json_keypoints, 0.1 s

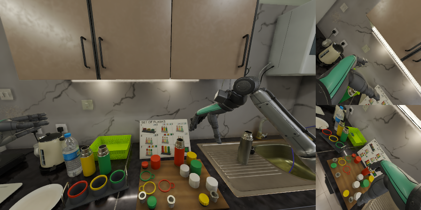R 505 -135 388, 0 0 -100, 77 64 0, 96, tips 15 -12 123, 21 106 124, 4 106 125, -13 107 122, -28 104 102. L 436 477 454, 81 -58 1, -58 -81 0, 96, tips 15 12 123, 21 -106 124, 4 -106 125, -13 -107 122, -28 -104 102. Base. Head 6 11. Camera 106 9 598, 97 10 -23, 10 -100 0
{"right": {"points": [505.0, -134.5, 508.1, 460.2, -171.5, 388.2, 549.5, -97.6, 388.0], "thumb": [15.0, -12.0, 123.1], "index": [21.1, 105.7, 124.2], "middle": [4.0, 106.3, 125.3], "ring": [-12.5, 106.7, 121.6], "little": [-28.1, 104.4, 102.2]}, "left": {"points": [338.2, 547.0, 453.7, 402.4, 430.2, 454.5, 469.6, 524.7, 454.4], "thumb": [15.0, 12.0, 123.1], "index": [21.1, -105.7, 124.2], "middle": [4.0, -106.2, 125.3], "ring": [-12.6, -106.9, 121.5], "little": [-28.1, -104.4, 102.2]}, "base": [0.0, 0.0, 0.000], "head": [0.099, 0.200]}

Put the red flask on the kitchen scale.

{"right": {"points": [508.5, -133.7, 507.2, 463.2, -170.9, 387.5, 552.6, -96.9, 386.9], "thumb": [14.9, -12.0, 123.1]}, "left": {"points": [341.8, 547.5, 452.9, 405.9, 430.7, 453.7, 473.2, 525.1, 453.3], "index": [21.1, -105.6, 124.2]}, "base": [32.4, 5.3, 0.046]}
